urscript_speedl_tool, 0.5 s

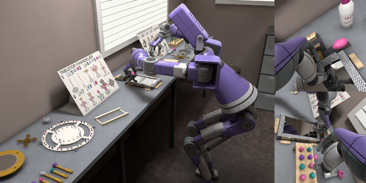R 124 673 1983, 0 100 0, -86 0 -50, 35, tips 15 22 125, 23 71 125, 6 72 126, -10 40 66. L -64 802 1848, 22 98 -2, 87 -21 -45, 6, tips 18 -31 107, 19 -59 107, 6 -44 66, -10 -42 59. Base. Camera 827, -1 45 89, 100 3 0

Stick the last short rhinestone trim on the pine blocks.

speedl(in_tool([0.000, 0.000, 0.000, 0.00, 0.00, 0.00]), a=5) # right
rq_move(163) # right
set_thumb([0.000, 0.000, 0.000]) # right
set_index([0.000, 0.000, 0.000]) # right
set_middle([0.000, 0.000, 0.000]) # right
set_ring([0.000, 0.000, 0.000]) # right
speedl(in_tool([-0.001, 0.000, -0.001, 0.00, 0.00, 0.00]), a=5) # left
rq_move(229) # left
set_thumb([0.000, 0.011, 0.004]) # left
set_index([-0.001, -0.011, 0.000]) # left
set_middle([0.000, 0.000, 0.000]) # left
set_ring([0.000, 0.000, 0.000]) # left
set_base([0.000, 0.000, 0.000])
